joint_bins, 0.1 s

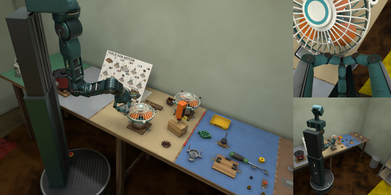R joints 35 -4 124 46 -103 113, 365 -88 933, 12 2 -99, -65 -75 -9, 9, tips 0 -13 136, 10 6 137, -11 6 136. Torso joints 763. Base. Camera 325 -1122 1747, 13 82 -56, 99 -11 7

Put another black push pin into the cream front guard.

128 128 128 128 128 128 0 128 127 128 130 129 128 127 129 128 128 128 128 128
